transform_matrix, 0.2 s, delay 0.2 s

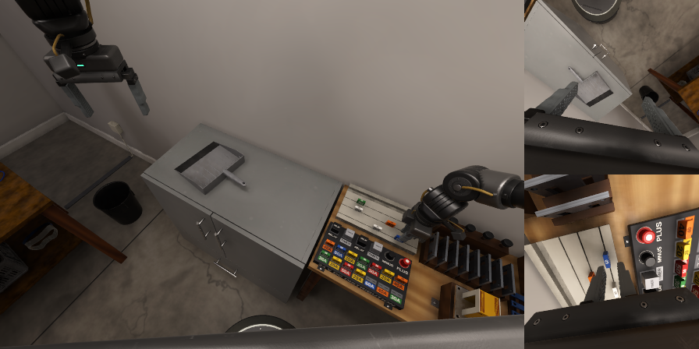R 412 -499 79, -1 1 -100, -83 55 1, 21. L 552 288 508, 0 0 -100, 0 100 0, 110. Base. Camera 125 -4 806, 62 -3 -79, -5 -100 0
right matrix: -0.551 -0.835 -0.006 0.412 -0.835 0.551 0.007 -0.499 -0.003 0.009 -1.000 0.079; gripper: 0.021
left matrix: -1.000 0.000 -0.001 0.552 0.000 1.000 0.000 0.288 0.001 0.000 -1.000 0.508; gripper: 0.110
base: 0.000 0.000 0.000

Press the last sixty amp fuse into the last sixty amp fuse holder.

right matrix: -0.551 -0.835 -0.003 0.417 -0.835 0.551 0.002 -0.506 0.000 0.004 -1.000 0.064
left matrix: -1.000 -0.001 -0.001 0.552 -0.001 1.000 0.000 0.288 0.001 0.000 -1.000 0.507
